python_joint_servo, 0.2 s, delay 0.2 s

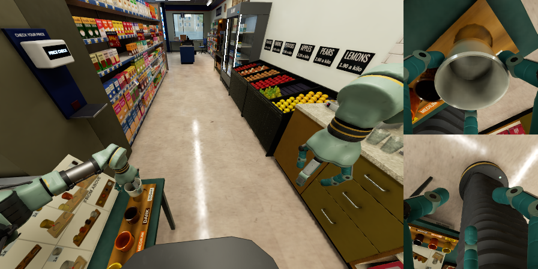R joints 113 73 -85 134 -114 131 21, 311 -329 434, 0 0 -100, -100 9 0, 60, tips 0 -38 147, 33 19 147, -33 19 146. L joints 61 47 -76 90 -140 97 2, 515 303 128, 3 -1 -100, 98 -18 3, 71, tips 0 45 146, 37 -21 146, -37 -21 147. Torso joints 491. Base. Head -5 38. Camera 112 -8 759, 78 -7 -62, -9 -100 0
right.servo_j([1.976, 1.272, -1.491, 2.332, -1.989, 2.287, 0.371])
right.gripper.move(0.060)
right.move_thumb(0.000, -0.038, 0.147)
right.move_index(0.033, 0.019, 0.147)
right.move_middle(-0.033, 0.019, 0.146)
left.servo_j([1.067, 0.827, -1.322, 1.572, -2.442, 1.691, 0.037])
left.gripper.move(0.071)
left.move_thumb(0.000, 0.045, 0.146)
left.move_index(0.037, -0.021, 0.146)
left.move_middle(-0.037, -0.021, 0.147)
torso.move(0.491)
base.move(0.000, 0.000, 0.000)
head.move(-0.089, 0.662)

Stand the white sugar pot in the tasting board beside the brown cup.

right.move_thumb(0.000, -0.037, 0.147)
right.move_middle(-0.033, 0.020, 0.146)
left.servo_j([0.989, 0.766, -1.318, 1.446, -2.451, 1.584, 0.028])
left.gripper.move(0.056)
left.move_thumb(0.000, 0.033, 0.145)
left.move_index(0.023, -0.013, 0.143)
left.move_middle(-0.023, -0.013, 0.143)
